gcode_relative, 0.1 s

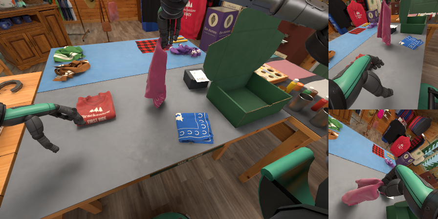R 602 -237 316, 15 -5 -99, 93 -33 16, 0, tips 14 37 125, 18 51 126, 3 48 125, -13 47 122, -28 49 109. L 436 121 158, -30 -34 -89, -73 68 -2, 80, tips 15 1 124, 21 -95 126, 4 -94 125, -12 -95 121, -28 -96 107. Base. Head -23 40. Camera 129 -33 504, 63 -30 -72, -39 -92 5

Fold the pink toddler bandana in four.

T1 G91 G1 X-6.2 Y11.6 Z11.7 A-0.2 B-0.5 C2.6 S0.0
T2 G91 G1 X-0.1 Y6.7 Z3.3 A-1.9 B0.9 C2.7 S79.7
